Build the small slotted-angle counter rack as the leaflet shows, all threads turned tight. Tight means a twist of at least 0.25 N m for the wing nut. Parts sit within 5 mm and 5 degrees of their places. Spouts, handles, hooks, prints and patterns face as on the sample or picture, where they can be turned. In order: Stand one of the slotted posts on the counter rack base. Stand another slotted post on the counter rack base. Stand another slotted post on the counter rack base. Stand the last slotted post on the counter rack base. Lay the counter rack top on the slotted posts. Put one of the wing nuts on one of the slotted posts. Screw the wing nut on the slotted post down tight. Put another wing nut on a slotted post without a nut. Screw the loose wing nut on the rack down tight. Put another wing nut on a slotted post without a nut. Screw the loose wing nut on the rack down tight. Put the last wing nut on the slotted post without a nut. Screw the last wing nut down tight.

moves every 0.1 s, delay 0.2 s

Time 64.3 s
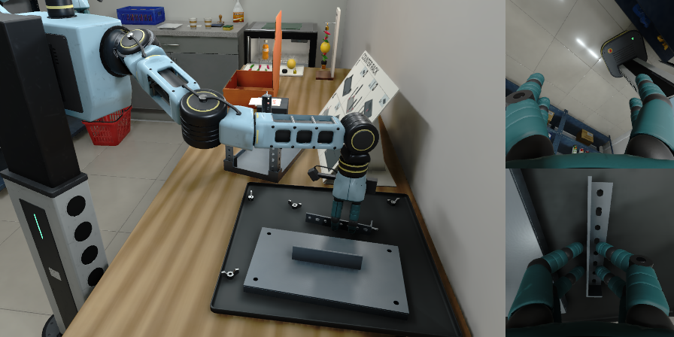C529 R552634421500600500531500595015t519484630i519515631m481516631r481484631e476573424 L354561590500600500553500415111t519566631i519434631m481434631r481566631e283532577

Rm500494499r500517492
Rm500485492r500516491
Ri500499500m500482490r500516491
hold
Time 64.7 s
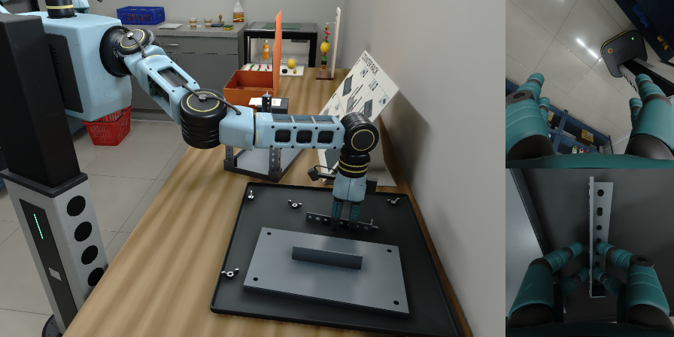C529 R552634421500600500531500595016t519484631i519516631m481509630r481493628e476573424 L354561590500600500553500415111t519566631i519434631m481434631r481566631e283532577

Rm500484491r500516490
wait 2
R498493500501500502500m500490495r500510495
R496485500502500505500
R493474502503500509500r500509495
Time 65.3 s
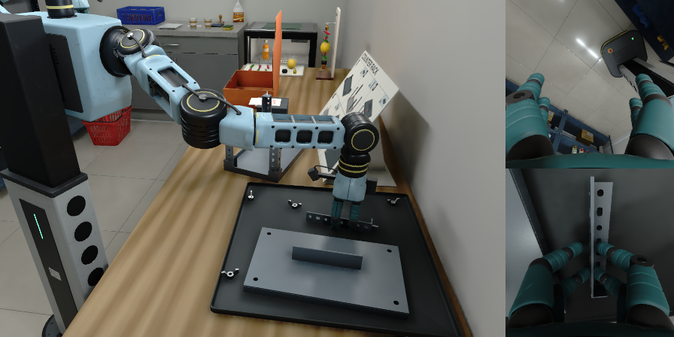C529 R552634421500600500531500595016t519484631i519516631m481509630r481496628e476573424 L354561590500600500553500415111t519566631i519434631m481434631r481566631e283532577

R490468503503500511500
R486465505504500513500
R482466506504500513500m500493497r500505497
R478468507504500514500e505483500
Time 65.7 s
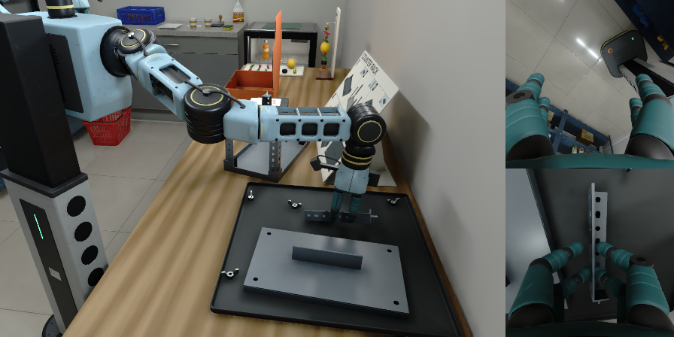C529 R550627421491600503531500595015t519484631i519516631m481510630r481496627e478570425 L354561590500600500553500415111t519566631i519434631m481434631r481566631e283532577

R475471508504500514500e501482497
R473475509505500514500e498479495
R472478509505500513500e498482494
R479476506503500510500m500495498r500504498e498481496
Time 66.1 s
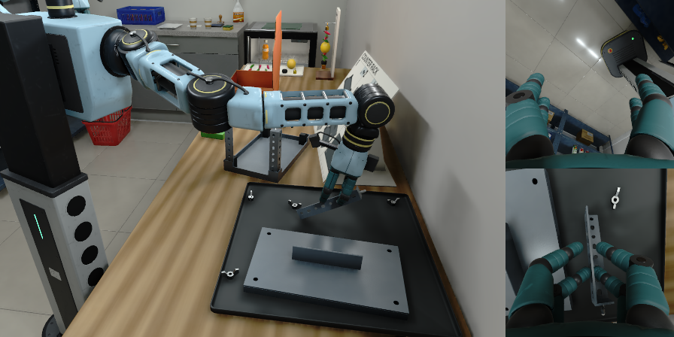C529 R543616423476597508531500595015t519484631i519516631m481510630r481495627e480564425 L354561590500600500553500415111t519566631i519434631m481434631r481566631e283532577

R488474503e498481497
R495479501
hold
hold
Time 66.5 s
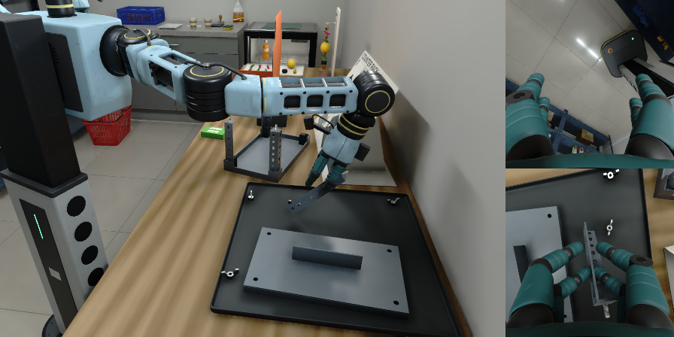C529 R536608426465593511531500595015t519484631i519516631m481510630r481495627e479558423 L354561590500600500553500415111t519566631i519434631m481434631r481566631e283532577

hold
hold
hold
hold
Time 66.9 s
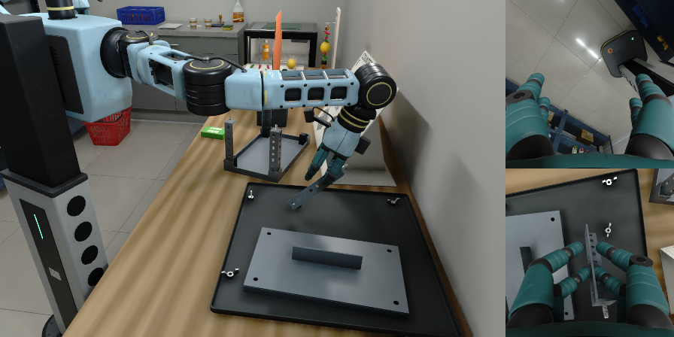C529 R536606426464593511531500595015t519484631i519516631m481510630r481495628e479556423 L354561590500600500553500415111t519566631i519434631m481434631r481566631e283533577

hold
Rm500485492r500514492
Rm500484492
hold
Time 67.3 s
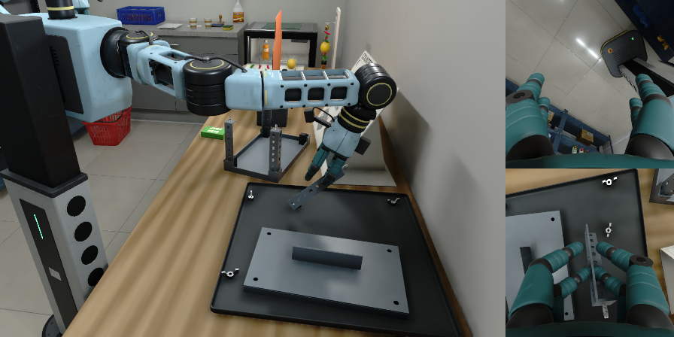C529 R536606426464593511531500595015t519484631i519516631m481510630r481495627e479556423 L354561590500600500553500415111t519566631i519434631m481434631r481566631e283533577

hold
hold
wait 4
R499485507504494497500e497493497
R500473517509488494500e494486495 Le499499500
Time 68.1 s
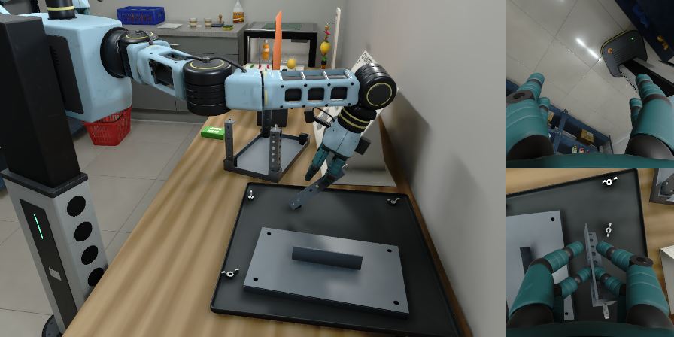C529 R536606426464593511531500595015t519484631i519516631m481509629r481496627e479556423 L354561590500600500553500415111t519566631i519434631m481434631r481566631e283533577

R501468536513481491500e492480495
R502472554516476488500e494476496
R503481568517473487500e497479499
R503490575518472486500e500487501
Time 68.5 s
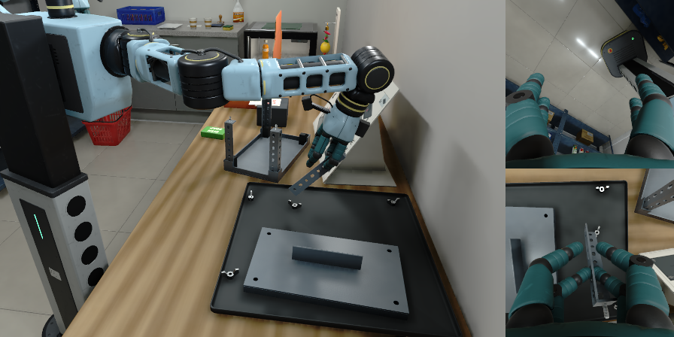C529 R536599431468594515520491598015t519484631i519516631m481509629r481496627e477552422 L354561590500600500553500415111t519566631i519434631m481434631r481566631e283532577

R504498577517472485500e504499503
R504501577517472483500e507508504
R504503577516472482500
R504504577515472481500
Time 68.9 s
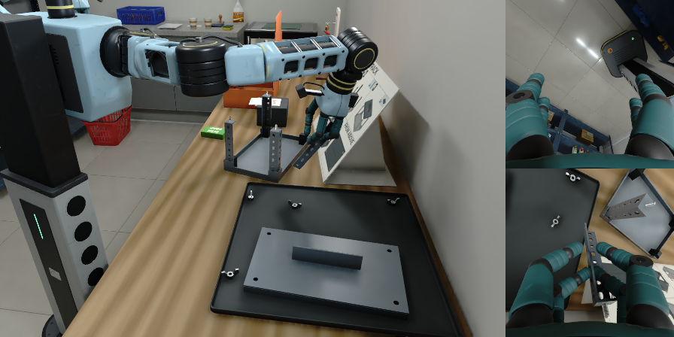C529 R538595458478594525481471594015t519484631i519516631m481509629r481496627e477547422 L354561590500600500553500415111t519566631i519434631m481434631r481566631e283532577

R504504577514472481500
R504504577514472480500
R504504577513473479500e518508517
R504504577512473478500
